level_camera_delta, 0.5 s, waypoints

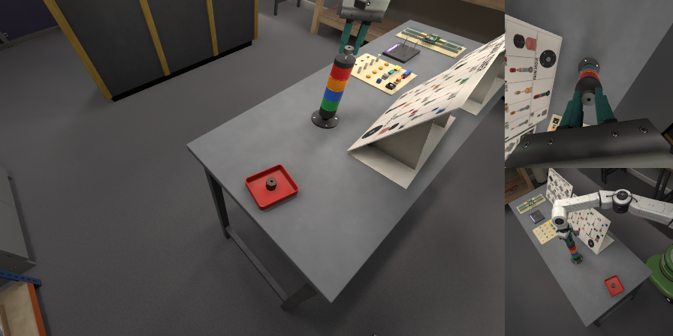R 259 295 612, 0 100 0, -96 0 27, 25. Base. Head -36 54. Camera 547, 0 81 59, 100 0 0

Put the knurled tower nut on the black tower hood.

R500506499500500500494 B500500500 E500500
